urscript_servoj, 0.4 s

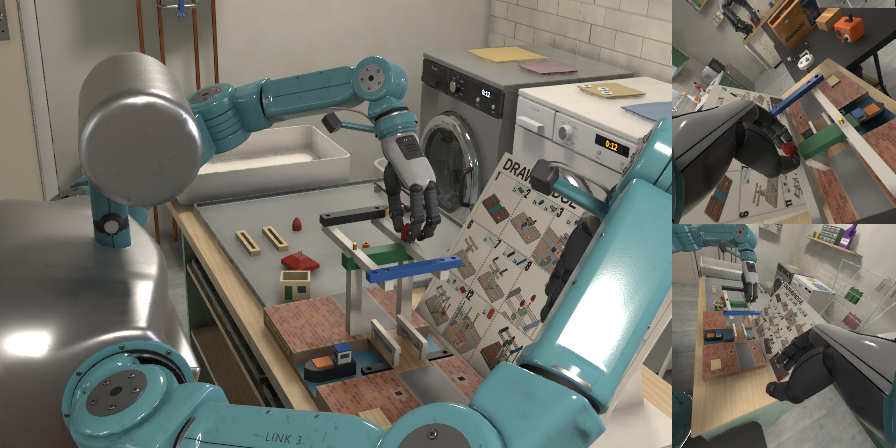R joints 123 56 -68 77 123 -96 -1, 507 -275 292, -27 27 -93, 71 71 0, 32, tips 15 23 124, 21 70 125, 4 70 125. L joints 125 40 -89 82 125 -76 -36, 557 144 188, 0 1 -100, -17 99 1, 22, tips 15 -28 124, 22 -65 125, 4 -65 125. Torso joints 180. Base. Camera 45 -857 673, 34 85 -39, 93 -37 1
servoj([2.1533, 0.9689, -1.1838, 1.3372, 2.1446, -1.6815, -0.0166]) # right
rq_move(170) # right
set_thumb([0.015, 0.023, 0.124]) # right
set_index([0.021, 0.070, 0.125]) # right
set_middle([0.004, 0.070, 0.125]) # right
servoj([2.1744, 0.6966, -1.5591, 1.4303, 2.1787, -1.3239, -0.6288]) # left
rq_move(196) # left
set_thumb([0.015, -0.028, 0.124]) # left
set_index([0.022, -0.065, 0.125]) # left
set_middle([0.004, -0.065, 0.125]) # left
set_torso([0.180])
set_base([0.000, 0.000, 0.0000])

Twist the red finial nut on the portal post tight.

set_thumb([0.015, 0.024, 0.124]) # right
servoj([2.4176, 0.7715, -1.7902, 1.8147, 1.7149, -1.1002, 0.5335]) # left
rq_move(195) # left
set_index([0.021, -0.066, 0.125]) # left
set_base([0.000, 0.000, -0.0001])
